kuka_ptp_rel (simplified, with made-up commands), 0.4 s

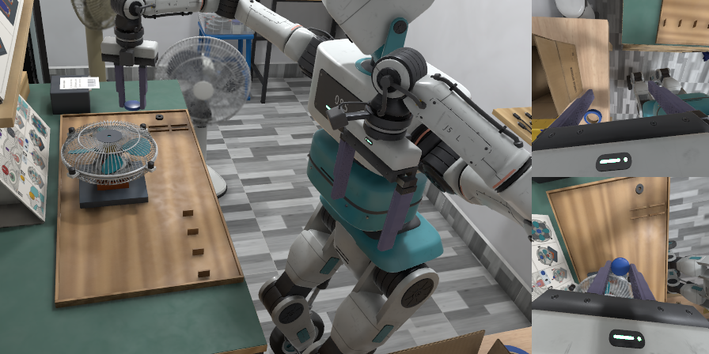R joints 119 65 -113 85 -79 95 -44, 470 -445 171, -1 -1 -100, -88 47 0, 42. L joints 137 66 -93 123 130 -112 64, 281 279 307, 0 0 -100, 0 -100 0, 128. Torso joints 334. Base. Camera 788 803 865, -42 -70 -58, -89 45 10

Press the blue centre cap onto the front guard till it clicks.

R: PTP_REL {A1 -1.32, A2 -15.39, A3 2.58, A4 -10.72, A5 5.45, A6 1.40, A7 5.38}
R: GRIP(32.0)
L: PTP_REL {A1 0.01, A2 -0.02, A3 0.01, A4 -0.08, A5 0.01, A6 -0.04, A7 -0.03}
